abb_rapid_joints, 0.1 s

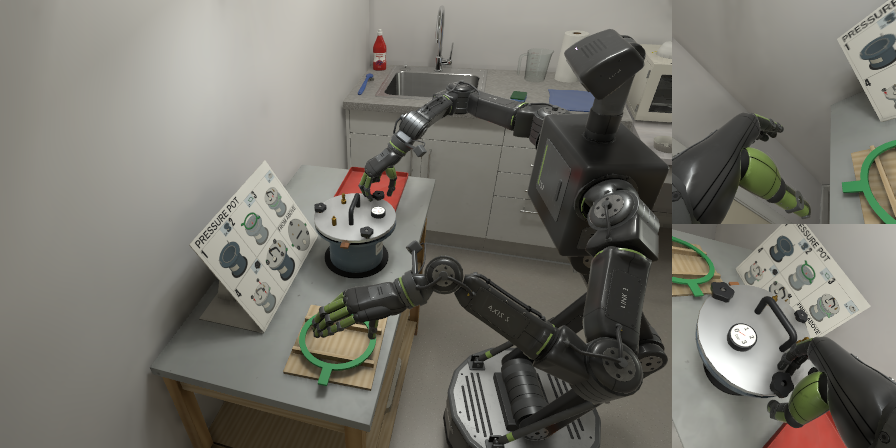R joints 90 52 -86 112 65 -67 49, 511 -171 177, -1 1 -100, 96 28 -1, 44, tips 15 17 124, 24 76 125, 6 76 125, -10 40 66, -22 39 60. L joints 44 62 -31 107 33 -61 44, 590 384 222, 44 7 -90, -89 -14 -44, 96, tips 15 12 123, 21 -106 124, 4 -106 125, -13 -107 122, -28 -104 102. Torso joints 458. Base. Camera 542 983 910, 7 -81 -59, -100 -5 -5
T_ROB_R: MoveAbsJ [89.6,52.5,-86.0,112.2,64.8,-67.2,48.6], vmax, fine, tool0;
T_ROB_R: g_MoveTo 43.7;
T_ROB_R: Set_thumb [14.6,17.2,124.1];
T_ROB_R: Set_index [23.7,75.9,125.1];
T_ROB_R: Set_middle [5.9,76.0,124.8];
T_ROB_R: Set_ring [-10.2,40.4,65.7];
T_ROB_R: Set_little [-21.7,38.9,59.5];
T_ROB_L: MoveAbsJ [43.8,62.2,-31.0,106.7,33.5,-61.2,43.7], vmax, fine, tool0;
T_ROB_L: g_MoveTo 96.0;
T_ROB_L: Set_thumb [15.0,12.0,123.1];
T_ROB_L: Set_index [21.1,-105.7,124.2];
T_ROB_L: Set_middle [4.0,-106.2,125.3];
T_ROB_L: Set_ring [-12.5,-106.9,121.5];
T_ROB_L: Set_little [-28.1,-104.4,102.2];
Set_torso [457.9];
Set_base [0.0,0.0,0.0];

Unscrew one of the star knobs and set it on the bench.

T_ROB_R: MoveAbsJ [89.6,52.3,-86.0,112.3,64.3,-67.8,49.8], vmax, fine, tool0;
T_ROB_R: g_MoveTo 40.6;
T_ROB_R: Set_thumb [14.6,23.2,124.1];
T_ROB_R: Set_index [23.7,70.4,125.1];
T_ROB_R: Set_middle [5.9,70.6,124.8];
T_ROB_R: Set_ring [-10.3,40.4,65.2];
T_ROB_R: Set_little [-21.5,38.9,59.7];
Set_base [-0.1,0.2,0.0];
